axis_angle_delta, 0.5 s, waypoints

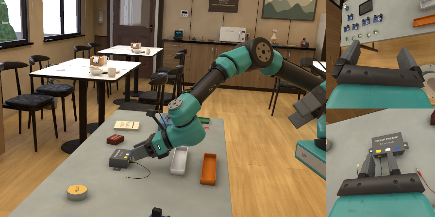R 851 -7 53, 84 -26 -48, -30 -95 0, 33. L 487 306 271, 82 -1 -57, -37 -77 -52, 94. Camera 972 1107 499, -17 -95 -25, -99 16 5

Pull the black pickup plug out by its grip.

right position: 1.6 0.0 -2.0; gripper: 1.6
left position: 0.0 0.0 0.0
